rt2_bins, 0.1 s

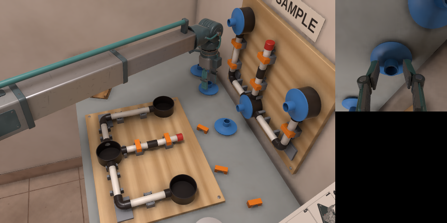R 951 369 887, 6 -11 -99, 86 50 0, 42. Base. Camera 525 -455 1662, 20 66 -72, 96 -28 1

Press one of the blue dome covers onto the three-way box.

0 128 128 128 128 128 128 143 128 128 128
